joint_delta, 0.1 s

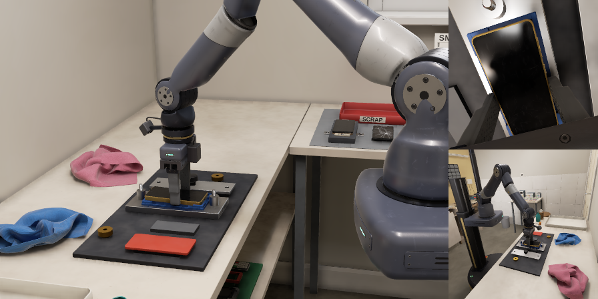R joints 29 62 74 0 44 -19, 517 -253 47, 1 0 -100, -18 -98 0, 59. Torso joints 539. Base. Camera 323 979 557, 7 -95 -32, -100 -7 -2

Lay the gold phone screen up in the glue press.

R509499491531522470490 B500500500
